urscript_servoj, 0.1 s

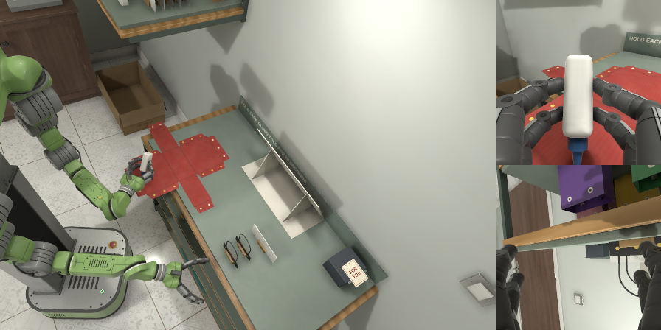R joints 1 -18 32 75 2 -25 -75, 644 -218 844, 93 -5 -37, 8 99 8, 126, tips 18 -74 147, 18 74 147, -18 74 147, -18 -74 147. L joints -40 -31 39 78 -22 -147 -114, 367 256 901, 30 95 -12, 95 -30 0, 25, tips 18 20 146, 18 -21 146, -18 -20 145, -18 21 146. Torso joints 706. Base. Camera 621 -559 2108, 13 57 -81, 99 -2 15
servoj([0.0249, -0.3069, 0.5575, 1.3110, 0.0377, -0.4318, -1.3011]) # right
rq_move(0) # right
set_thumb([0.018, -0.074, 0.147]) # right
set_index([0.018, 0.074, 0.147]) # right
set_middle([-0.018, 0.074, 0.147]) # right
set_ring([-0.018, -0.074, 0.147]) # right
servoj([-0.7026, -0.5344, 0.6875, 1.3565, -0.3782, -2.5647, -1.9877]) # left
rq_move(205) # left
set_thumb([0.018, 0.020, 0.146]) # left
set_index([0.018, -0.021, 0.146]) # left
set_middle([-0.018, -0.020, 0.145]) # left
set_ring([-0.018, 0.021, 0.146]) # left
set_torso([0.706])
set_base([0.000, 0.000, 0.0000])

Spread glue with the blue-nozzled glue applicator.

servoj([0.0251, -0.3074, 0.5574, 1.3114, 0.0392, -0.4308, -1.3032]) # right
servoj([-0.8177, -0.4611, 0.6564, 1.2908, -0.2189, -2.7273, -1.8118]) # left
rq_move(236) # left
set_thumb([0.018, 0.007, 0.141]) # left
set_index([0.018, -0.002, 0.139]) # left
set_middle([-0.018, -0.002, 0.139]) # left
set_ring([-0.018, 0.002, 0.139]) # left
set_base([0.000, 0.000, -0.0001])
